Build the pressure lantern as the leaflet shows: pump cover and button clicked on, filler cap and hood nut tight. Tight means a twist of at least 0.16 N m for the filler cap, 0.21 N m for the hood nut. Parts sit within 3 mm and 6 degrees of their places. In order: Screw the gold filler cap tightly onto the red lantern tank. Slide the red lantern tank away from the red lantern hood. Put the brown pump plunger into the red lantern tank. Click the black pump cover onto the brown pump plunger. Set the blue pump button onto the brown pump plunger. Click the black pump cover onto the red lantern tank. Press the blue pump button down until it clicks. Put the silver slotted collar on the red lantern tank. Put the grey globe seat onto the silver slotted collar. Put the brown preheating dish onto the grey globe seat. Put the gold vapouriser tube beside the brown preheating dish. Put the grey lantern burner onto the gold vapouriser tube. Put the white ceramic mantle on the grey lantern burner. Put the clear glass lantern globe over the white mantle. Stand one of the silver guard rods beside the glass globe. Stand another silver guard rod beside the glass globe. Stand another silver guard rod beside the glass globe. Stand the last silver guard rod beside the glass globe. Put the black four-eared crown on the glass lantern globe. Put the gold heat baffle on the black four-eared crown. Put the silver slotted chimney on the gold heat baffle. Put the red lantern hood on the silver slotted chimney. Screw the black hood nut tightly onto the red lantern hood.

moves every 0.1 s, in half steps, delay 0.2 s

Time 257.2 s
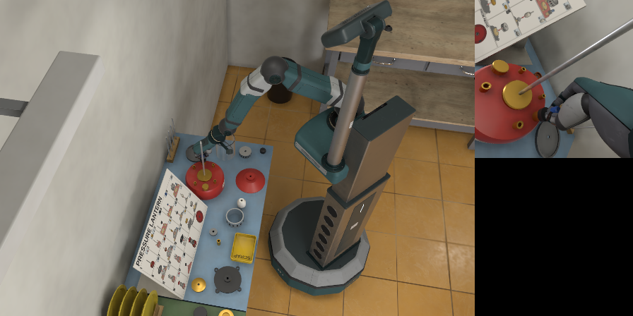C555 R458911541496598517402500479000t516541622i517552623m507544563e530781541

Rt502513495
R503492501i503486494
R503484501
R501478502
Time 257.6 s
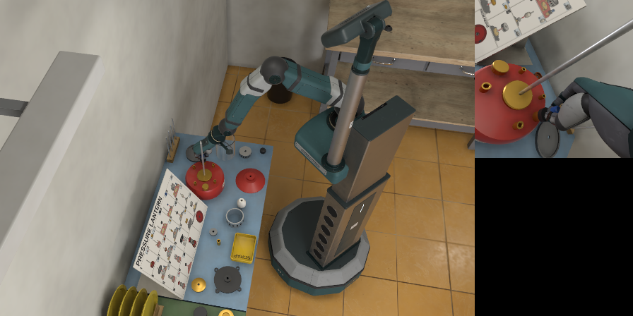C555 R458911541496598517402500479000t516540622i517553624m507545562e530781541

R500476500
R502478499
R500482500t502512495i499486494
Rt501511495i500488494
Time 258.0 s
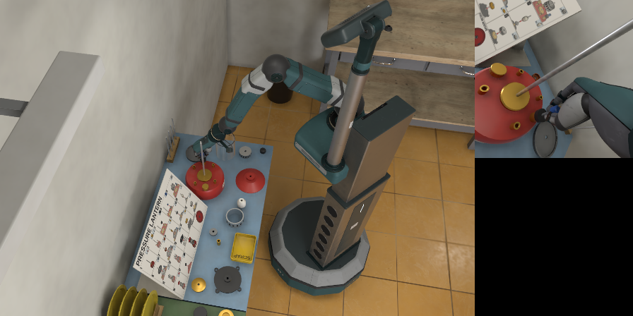C555 R458908541496598517402500479000t516539622i519554624m507545562e531779541

Rt501509496i501490495
Rt500499501i500501500m500499511
Rt501507498i501494497m500499509
Rt502515495i501487494m500500504
